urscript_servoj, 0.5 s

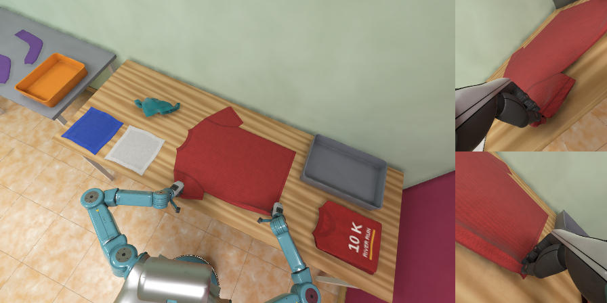R joints 81 52 -74 102 49 -68 52, 605 -252 47, 0 0 -100, 100 3 0, 0, tips 15 37 126, 22 49 125, 5 50 125. L joints 78 68 -75 136 44 -78 72, 466 252 60, 0 0 -100, -100 -3 0, 0, tips 16 -39 125, 22 -51 126, 5 -44 123. Torso joints 210. Base. Camera 230 -47 1296, 43 13 -90, 44 -90 8
servoj([1.4194, 0.8990, -1.2884, 1.7814, 0.8525, -1.1804, 0.9072]) # right
rq_move(255) # right
set_thumb([0.015, 0.037, 0.126]) # right
set_index([0.022, 0.049, 0.125]) # right
set_middle([0.005, 0.050, 0.125]) # right
servoj([1.3624, 1.1826, -1.3075, 2.3754, 0.7598, -1.3686, 1.2542]) # left
rq_move(255) # left
set_thumb([0.016, -0.039, 0.125]) # left
set_index([0.022, -0.051, 0.126]) # left
set_middle([0.005, -0.044, 0.123]) # left
set_torso([0.210])
set_base([0.000, 0.000, 0.0000])

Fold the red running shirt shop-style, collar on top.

servoj([1.4210, 0.9019, -1.2864, 1.7854, 0.8563, -1.1851, 0.9066]) # right
set_thumb([0.019, 0.072, 0.110]) # right
set_index([0.018, 0.029, 0.116]) # right
set_middle([0.005, 0.041, 0.120]) # right
servoj([1.3667, 1.1828, -1.3027, 2.3777, 0.7688, -1.3750, 1.2526]) # left
set_thumb([0.018, -0.068, 0.111]) # left
set_index([0.019, -0.029, 0.115]) # left
set_middle([0.005, -0.039, 0.120]) # left
